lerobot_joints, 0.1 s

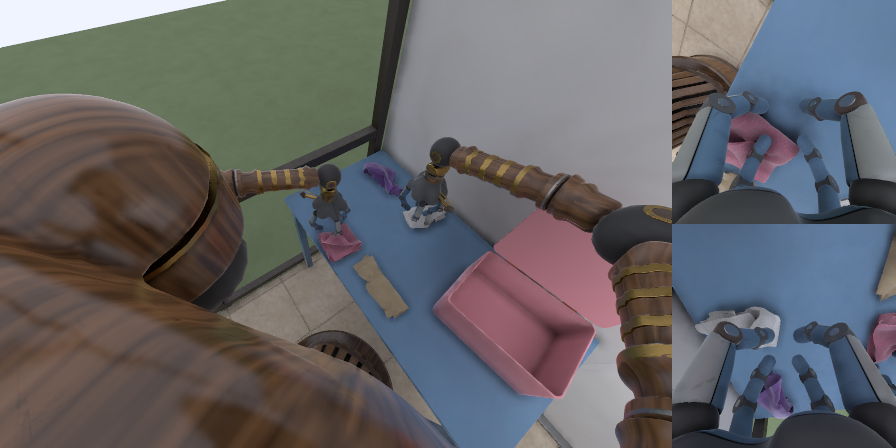R joints 7 80 -106 74 85 -72 -34, 707 96 929, 0 0 -100, -22 98 0, 44, tips 0 -32 179, 32 0 179, 0 31 179, -32 0 178. L joints 80 60 -114 111 53 -82 -79, 519 371 828, 0 0 -100, 50 87 0, 68, tips 0 44 179, 44 0 179, 0 -43 179, -43 0 179. Torso joints 459. Base. Head 35 58. Camera 94 43 1684, 43 30 -85, 57 -82 0
{"right_j1.pos": 7.2, "right_j2.pos": 80.2, "right_j3.pos": -105.7, "right_j4.pos": 73.5, "right_j5.pos": 84.5, "right_j6.pos": -72.2, "right_j7.pos": -34.2, "right_grip.pos": 22, "right_thumb_x.pos": 0.0, "right_thumb_y.pos": -31.9, "right_thumb_z.pos": 178.8, "right_index_x.pos": 31.9, "right_index_y.pos": 0.1, "right_index_z.pos": 178.5, "right_middle_x.pos": -0.2, "right_middle_y.pos": 31.4, "right_middle_z.pos": 178.5, "right_ring_x.pos": -32.2, "right_ring_y.pos": -0.3, "right_ring_z.pos": 178.4, "left_j1.pos": 79.7, "left_j2.pos": 60.3, "left_j3.pos": -113.6, "left_j4.pos": 111.5, "left_j5.pos": 53.2, "left_j6.pos": -81.7, "left_j7.pos": -79.0, "left_grip.pos": 35, "left_thumb_x.pos": 0.0, "left_thumb_y.pos": 43.8, "left_thumb_z.pos": 178.7, "left_index_x.pos": 43.6, "left_index_y.pos": 0.0, "left_index_z.pos": 178.5, "left_middle_x.pos": -0.3, "left_middle_y.pos": -43.4, "left_middle_z.pos": 178.8, "left_ring_x.pos": -43.5, "left_ring_y.pos": 0.2, "left_ring_z.pos": 178.6, "t1.pos": 458.6, "forward.pos": 0.0, "left.pos": 0.0, "turn_left.pos": 0.0, "pan.pos": 35.1, "tilt.pos": 58.0}

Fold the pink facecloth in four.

{"right_j1.pos": 7.2, "right_j2.pos": 80.2, "right_j3.pos": -105.7, "right_j4.pos": 73.5, "right_j5.pos": 84.5, "right_j6.pos": -72.2, "right_j7.pos": -34.2, "right_grip.pos": 22, "right_thumb_x.pos": 0.0, "right_thumb_y.pos": -31.8, "right_thumb_z.pos": 178.8, "right_index_x.pos": 32.0, "right_index_y.pos": -0.2, "right_index_z.pos": 178.8, "right_middle_x.pos": -0.2, "right_middle_y.pos": 31.3, "right_middle_z.pos": 178.6, "right_ring_x.pos": -32.3, "right_ring_y.pos": -0.3, "right_ring_z.pos": 178.4, "left_j1.pos": 79.6, "left_j2.pos": 59.9, "left_j3.pos": -114.3, "left_j4.pos": 112.5, "left_j5.pos": 52.5, "left_j6.pos": -82.1, "left_j7.pos": -77.7, "left_grip.pos": 35, "left_thumb_x.pos": 0.0, "left_thumb_y.pos": 43.8, "left_thumb_z.pos": 178.1, "left_index_x.pos": 43.7, "left_index_y.pos": 0.0, "left_index_z.pos": 178.5, "left_middle_x.pos": 0.7, "left_middle_y.pos": -44.4, "left_middle_z.pos": 178.8, "left_ring_x.pos": -44.2, "left_ring_y.pos": 0.2, "left_ring_z.pos": 178.6, "t1.pos": 458.6, "forward.pos": 0.2, "left.pos": 0.0, "turn_left.pos": 0.0, "pan.pos": 35.0, "tilt.pos": 58.0}
